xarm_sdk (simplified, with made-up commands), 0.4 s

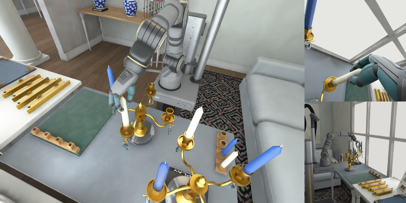R 547 -54 332, -2 -2 -100, 87 -50 -1, 11, tips 13 27 104, 19 50 106, 5 52 105. Base. Camera 812 114 656, -69 -20 -70, -34 94 7
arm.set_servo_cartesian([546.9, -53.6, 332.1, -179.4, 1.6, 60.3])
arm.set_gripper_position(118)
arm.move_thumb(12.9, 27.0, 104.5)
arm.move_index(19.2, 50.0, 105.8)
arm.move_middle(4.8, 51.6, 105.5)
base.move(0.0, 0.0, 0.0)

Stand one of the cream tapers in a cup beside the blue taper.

arm.set_servo_cartesian([546.7, -52.7, 324.6, -180.2, 2.1, 60.3])
arm.set_gripper_position(0)
arm.move_thumb(13.9, 38.6, 101.0)
arm.move_index(18.2, 43.8, 103.8)
arm.move_middle(4.7, 46.1, 103.4)
base.move(0.0, -0.1, 0.0)
